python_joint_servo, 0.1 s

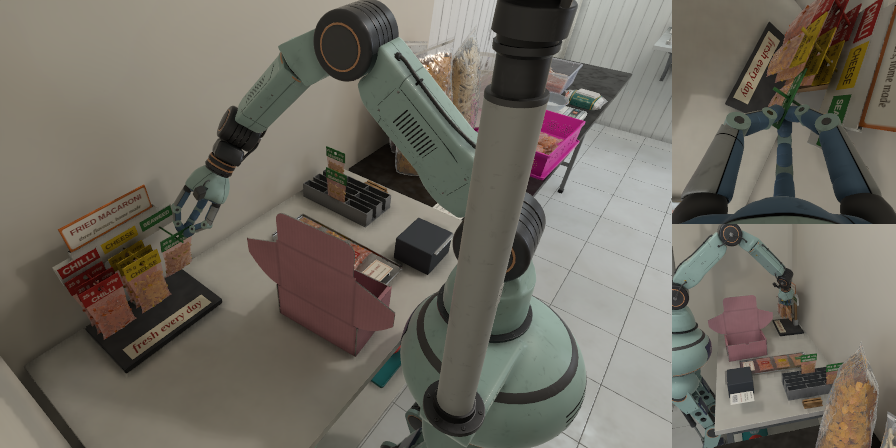R joints -7 38 94 56 43 -41, 579 218 222, 17 60 -78, 97 2 23, 0, tips 0 -9 147, 6 5 146, -7 5 145. Torso joints 319. Base. Camera -147 589 837, 49 -61 -62, -77 -64 1
arm.servo_j([-0.123, 0.663, 1.633, 0.983, 0.751, -0.716])
arm.gripper.move(0.000)
arm.move_thumb(0.000, -0.009, 0.147)
arm.move_index(0.006, 0.005, 0.146)
arm.move_middle(-0.007, 0.005, 0.145)
torso.move(0.319)
base.move(0.000, 0.000, 0.000)

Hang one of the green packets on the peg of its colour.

arm.servo_j([-0.120, 0.704, 1.562, 0.959, 0.768, -0.685])
arm.move_thumb(0.000, 0.001, 0.142)
arm.move_index(-0.003, -0.002, 0.140)
arm.move_middle(0.001, 0.000, 0.140)
